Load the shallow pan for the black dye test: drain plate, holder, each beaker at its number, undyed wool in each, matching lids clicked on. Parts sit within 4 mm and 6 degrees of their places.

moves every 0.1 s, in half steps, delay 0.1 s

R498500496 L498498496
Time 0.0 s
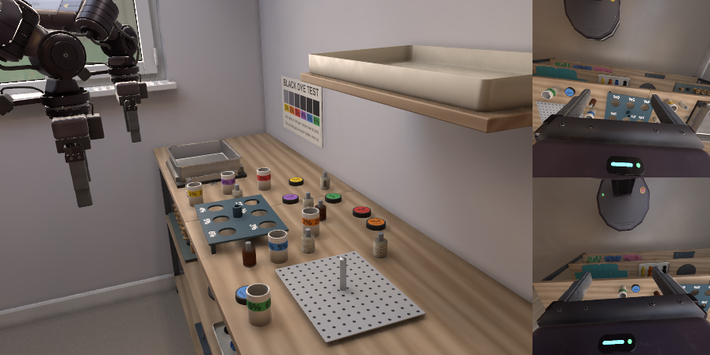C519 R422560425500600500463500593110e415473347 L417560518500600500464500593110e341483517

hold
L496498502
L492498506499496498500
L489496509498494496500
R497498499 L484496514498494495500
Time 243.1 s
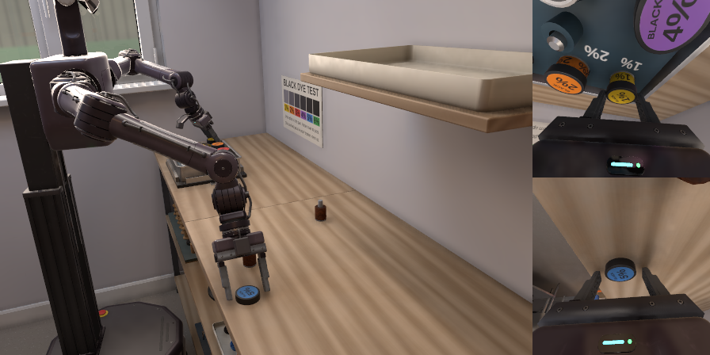C519 R482640465516587453595500533075e406543498 L438618722542586529444500583054e353535746

L496524502
L496512502e503508501
L496492502e496508500
L496480502
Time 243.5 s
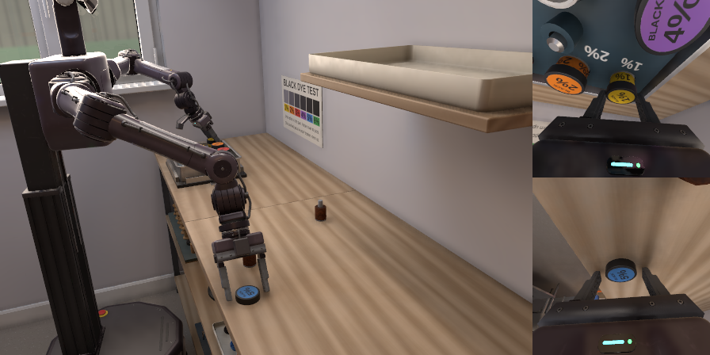C519 R482640465516587453595500533075e406543498 L438618722543586529444500583054e352535746

L496480502
L496488500
hold
hold
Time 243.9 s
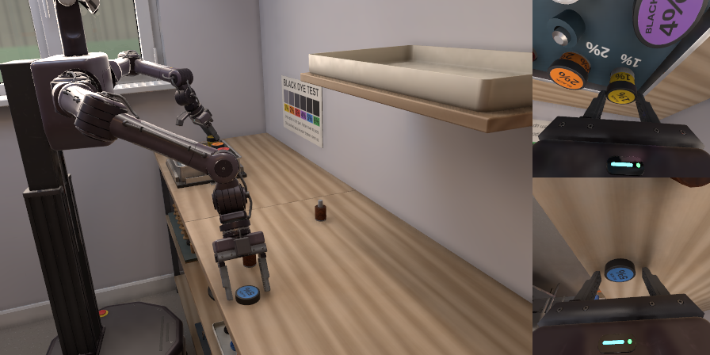C519 R482640466516587453595500533075e406543497 L438615722541587528444500583054e351536746

hold
hold
hold
L496510500
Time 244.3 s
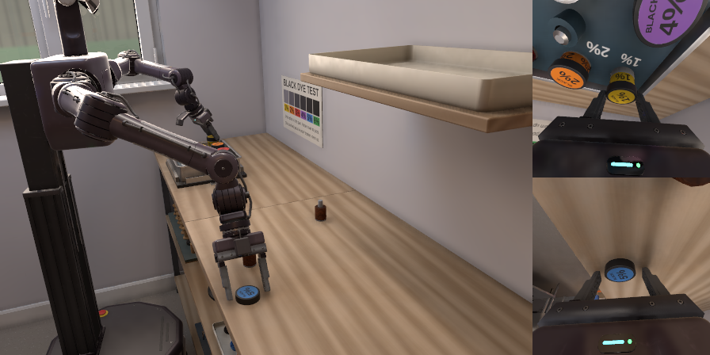C519 R483640466516587453594500533075e406543498 L438615722541587528444500583054e352536746

L496520500
L498516501
L498504501
hold
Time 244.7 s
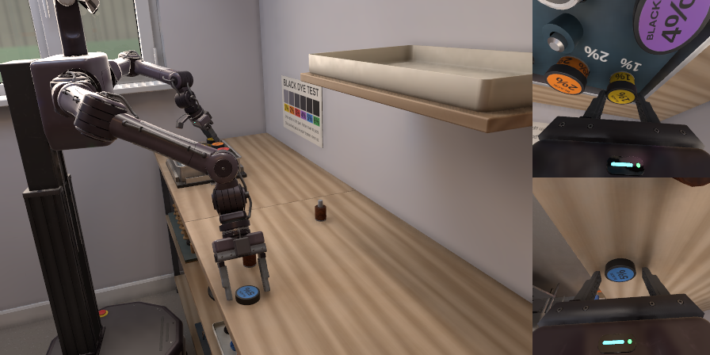C519 R482640466516587453594500533075e406543498 L438618722542587528444500583054e352536746

hold
R498498501500500500460 L496502502500500500521
R498498501500500500460
R498496501500500500460
hold
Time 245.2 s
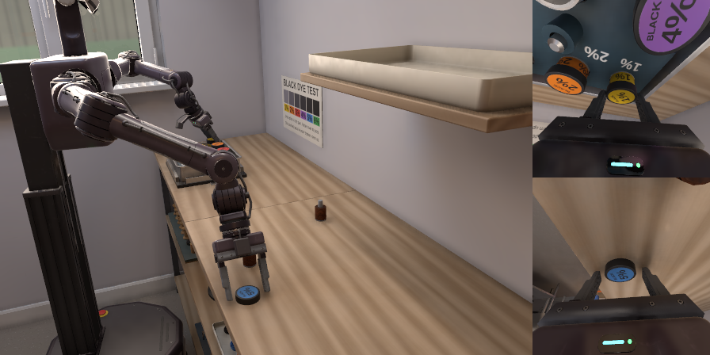C519 R482640465516587453595500533075e406543498 L438618722542586528444500583058e352536746

hold
R496498502499500498460 L498498501
R496498502499500498490
R498498501500500500490
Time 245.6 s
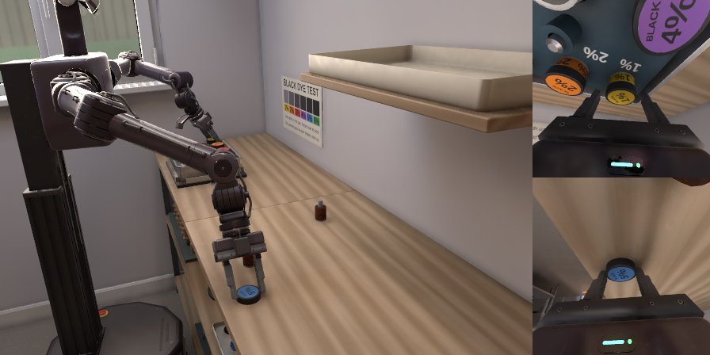C519 R482640466517587453594500533053e405543497 L438618722542586528444500583075e352536746

R497492499500500500490 L498488501
R498482501 L500470500
R501464513500494500500 L503460507497500503500
R506444532500482500500 L512464521492500512500
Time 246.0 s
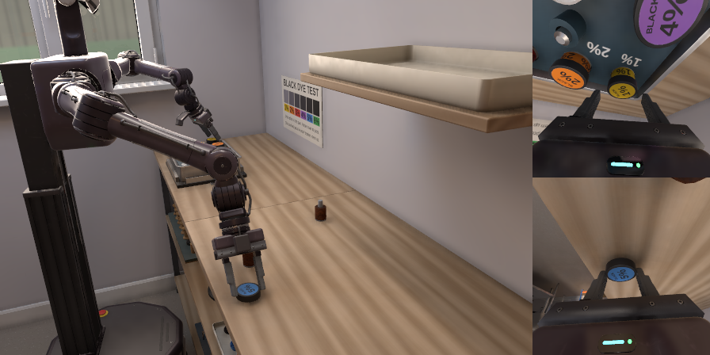C519 R483637466517587453594500533053e405542497 L438614722541587528444500583075e351536746

R509438559500474500500 L526472539489500518500
R511444583498470501500 L542480553484500523500
R511454596498470501500 L551488565481500526500
R511462602500470500500 L554496570482500528500
